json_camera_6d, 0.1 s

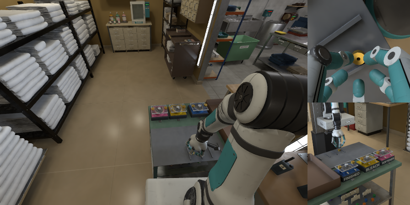R 263 306 770, 0 72 70, -99 9 -9, 33, tips 0 -25 146, 23 -8 146, 14 19 147, -15 20 147, -24 -7 147. Base. Camera 1674, 0 -72 -70
{"arm": {"position": [0.263, 0.306, 0.770], "rotation": [0.130, 0.691, -0.711, -0.992, 0.088, -0.095], "gripper": 0.033, "thumb": [0.000, -0.025, 0.146], "index": [0.023, -0.008, 0.146], "middle": [0.014, 0.019, 0.147], "ring": [-0.015, 0.020, 0.147], "little": [-0.024, -0.007, 0.147]}, "base": [0.000, 0.000, 0.000]}

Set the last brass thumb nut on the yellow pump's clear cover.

{"arm": {"position": [0.262, 0.314, 0.778], "rotation": [0.130, 0.690, -0.712, -0.991, 0.089, -0.095], "gripper": 0.033, "thumb": [0.000, -0.025, 0.146], "index": [0.023, -0.008, 0.146], "middle": [0.014, 0.020, 0.147], "ring": [-0.014, 0.020, 0.147], "little": [-0.024, -0.008, 0.146]}, "base": [0.000, 0.000, 0.000]}
